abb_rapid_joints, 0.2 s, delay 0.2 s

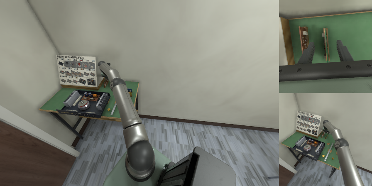R joints 35 72 34 31 -48 66 -133, 739 -393 80, 19 -32 -93, -86 -50 -1, 51. Torso joints 475. Camera -18 85 687, 43 -57 -70, -80 -60 0
MoveAbsJ [34.5,72.3,34.0,31.0,-48.2,65.6,-133.3], vmax, fine, tool0;
g_MoveTo 50.9;
Set_torso [474.6];

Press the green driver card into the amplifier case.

MoveAbsJ [34.9,73.3,32.7,34.4,-48.6,62.0,-130.5], vmax, fine, tool0;
g_MoveTo 18.9;
